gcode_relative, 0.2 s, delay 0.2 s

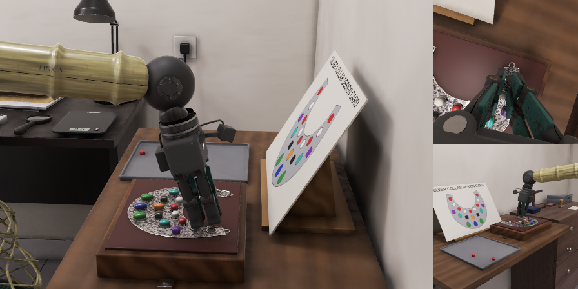R 904 -431 925, 25 4 -97, 17 -99 0, 13. Base. Camera 1123 -1292 1380, -21 91 -35, 97 23 1

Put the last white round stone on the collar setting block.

G91 G1 X-1.0 Y-0.1 Z-2.6 A0.0 B0.0 C0.0 S8.0
